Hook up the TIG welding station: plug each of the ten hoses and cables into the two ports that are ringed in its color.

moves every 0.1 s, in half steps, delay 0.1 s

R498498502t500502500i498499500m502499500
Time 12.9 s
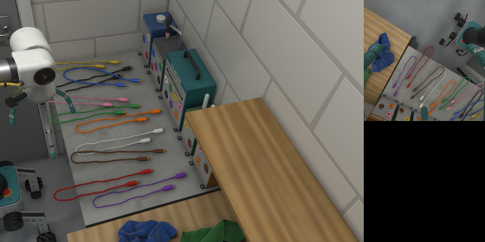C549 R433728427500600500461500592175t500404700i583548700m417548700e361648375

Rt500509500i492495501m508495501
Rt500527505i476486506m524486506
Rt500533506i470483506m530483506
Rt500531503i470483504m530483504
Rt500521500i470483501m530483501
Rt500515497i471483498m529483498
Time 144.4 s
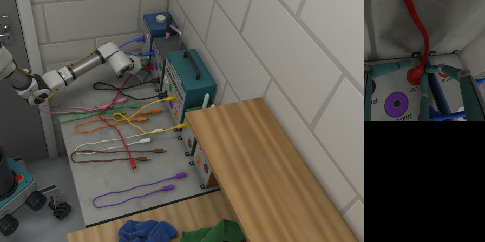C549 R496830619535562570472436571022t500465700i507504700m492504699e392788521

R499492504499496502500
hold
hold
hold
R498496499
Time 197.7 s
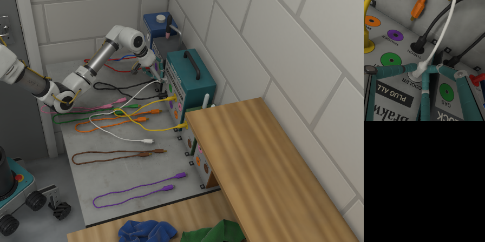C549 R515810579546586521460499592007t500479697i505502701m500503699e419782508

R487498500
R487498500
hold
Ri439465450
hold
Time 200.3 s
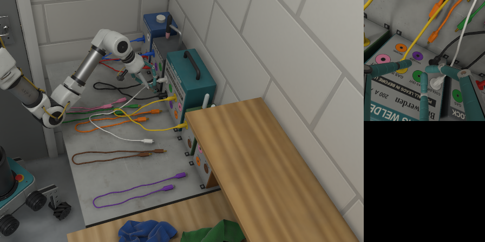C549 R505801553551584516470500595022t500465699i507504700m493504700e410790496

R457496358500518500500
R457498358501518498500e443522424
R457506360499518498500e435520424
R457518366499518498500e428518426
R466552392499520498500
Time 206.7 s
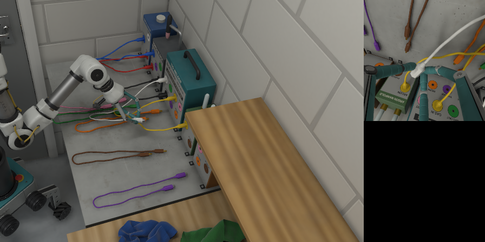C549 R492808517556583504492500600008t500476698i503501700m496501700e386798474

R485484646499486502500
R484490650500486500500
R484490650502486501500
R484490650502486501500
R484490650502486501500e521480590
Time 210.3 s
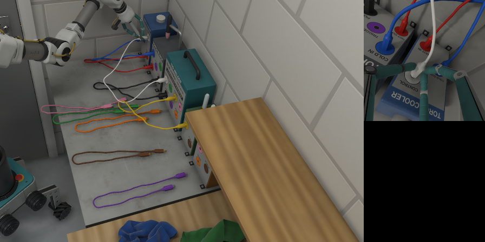C549 R488802640547586522458499591008t500476698i503501700m496501700e409760548

Rt500532489i456475471m544476471
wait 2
R506496502t500543481i445469457m555469457
R511496503t500546479i443468453m557468453
R515494507i442467452
R518494510m557467452
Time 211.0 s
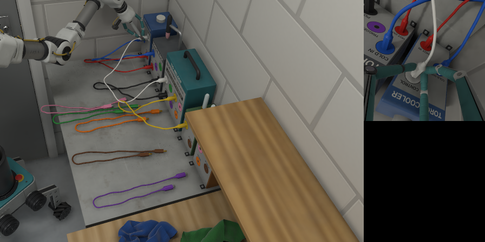C549 R488802641546586522458499591007t500477697i503502700m497502700e409759549

R520492510
R522492511
R516494509
hold
hold
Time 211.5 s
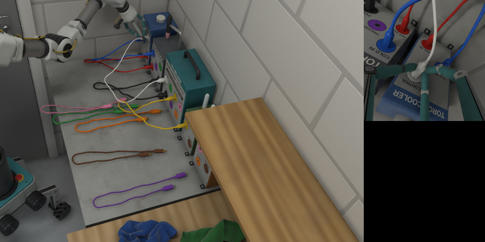C549 R490802641546586521459500591007t500478696i505501700m499502699e411757550

hold
R505494506m555467454
R498496501
R492496500
R490498499
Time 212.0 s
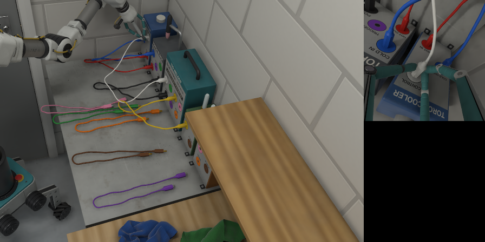C549 R490802641546586521459499591007t500478696i505501700m499502699e411757550

R490498499
hold
hold
Rt500540484i445469458m552469459
Rt500544480i441467451m556467453
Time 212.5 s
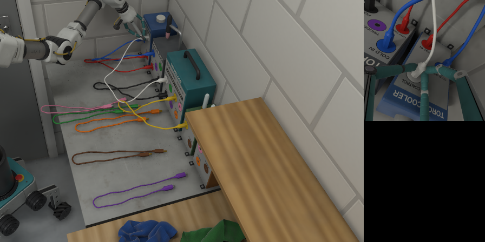C549 R490802641547586522458499591007t500478696i504502700m498502700e410759549

hold
Rt500514495i465481478m532481479
Rt500485501i504503500m494502500
R492496500t500480500i504503499m495503500
Rt500480500
Rt500495501
Rt500506502
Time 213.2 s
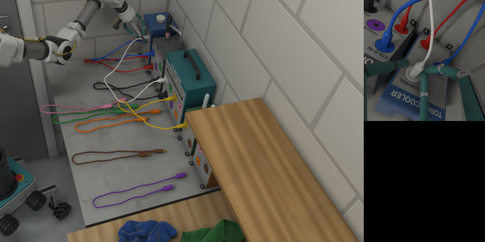C549 R489802641547586522458499591026t500458697i507504699m493504700e409759549

Rt500509502
hold
hold
Rt500500501
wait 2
R494474498
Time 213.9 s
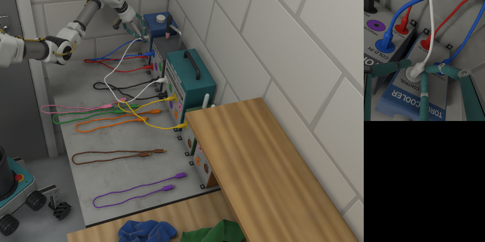C549 R489802641547586522458499591022t500464700i508504699m493504700e409759549

R492452493
R497434470
R504434437501502498500
R518452399
R526472372e506562437
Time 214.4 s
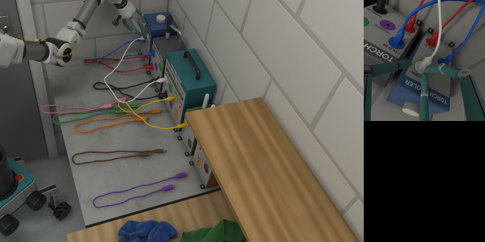C549 R489793636547585522458499591022t500464700i508504699m493504700e410760547

R531488357499502498500e505566426
R532494351499504498500
R531496348
R531496348499504498500
R533496349
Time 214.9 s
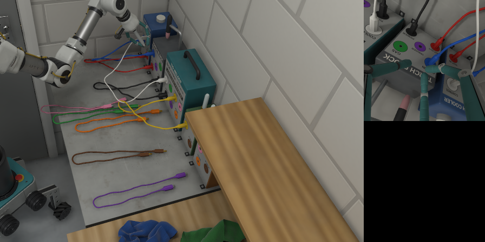C549 R496791608548585522460499592022t500464700i508504699m493504700e411774533

R531496348499502498500
R533496349499502498500
R530500350499504498500
R531516357
R527540368501504498500
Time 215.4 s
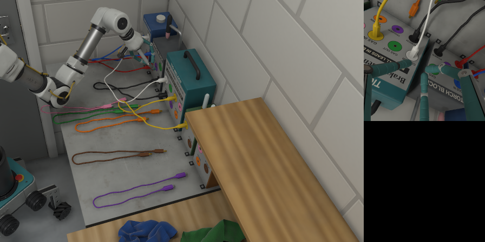C549 R504791575550584521461500592022t500464700i508504699m493504700e413784511

R521576402
R510610440501504498500e456538430
R502630471e450534445
R497636489499502498500e451528456
R497618495499502496500e460520465
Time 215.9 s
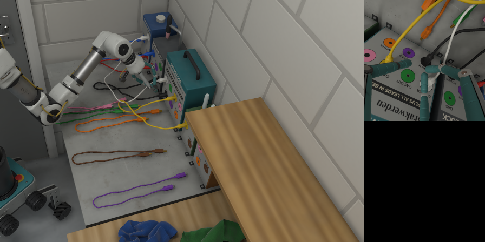C549 R507809563551584521463500593022t500464700i508504699m493504700e407790499

R497592497
R496556499
hold
hold
hold
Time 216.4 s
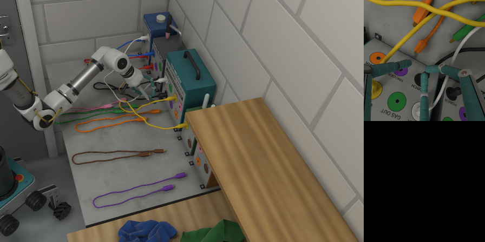C549 R507824562552583520464500593022t500464700i508504699m493504700e401793494

hold
hold
hold
hold
hold
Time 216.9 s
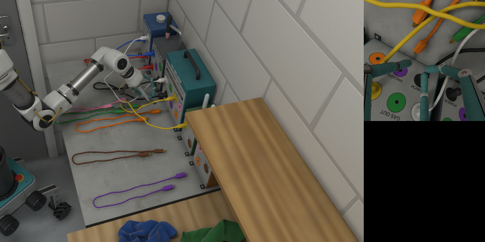C549 R507824562552583520464500593022t500464700i508504699m493504700e401793494

hold
hold
R499508504500512500500
R503520505500524500500
R509532498501524502500
R514540489500518500500
